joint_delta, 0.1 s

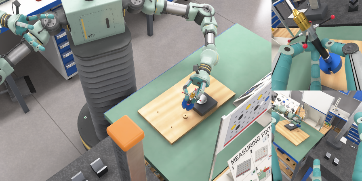R joints 52 59 42 142 -94 102 -79, 266 -255 483, 65 75 -7, 74 -65 -17, 142, tips 0 -82 147, 71 41 147, -71 41 147. L joints 50 69 -61 97 -41 24 -155, 596 291 156, 68 -70 -23, -65 -72 24, 10, tips 0 18 147, 7 -8 143, -7 -8 143. Torso joints 397. Base. Camera 1440 -166 1370, -62 15 -77, 31 95 -7

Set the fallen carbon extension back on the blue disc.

L347508625584614326506490t500486493i494507496m507508495 B500500500
